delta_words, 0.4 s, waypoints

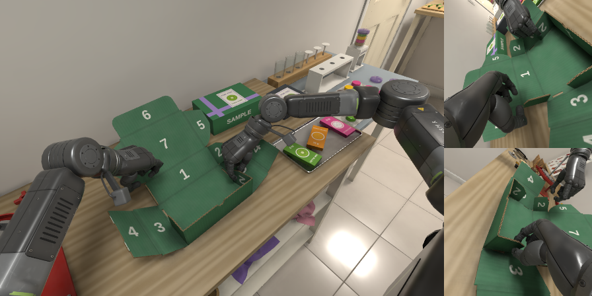R 20 547 444, -7 100 -4, -88 -8 -48, 0, tips 16 45 123, 23 55 124, 5 41 64, -10 38 59, -21 38 55. L -222 480 374, -18 97 15, -67 0 -75, 13, tips 17 -27 106, 18 -67 107, 7 -43 75, -10 -40 66, -21 -39 60. Base. Camera 585, -3 70 71, 100 4 0

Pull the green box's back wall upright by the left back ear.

R right 1 down 5 near 1 tipaway 0t508515495i498489495m500499501r500500500l500500501 L down 42 away 2 tipaway 0 open 1t500500500i500501500m499500500r500500499l500500500 B500500500
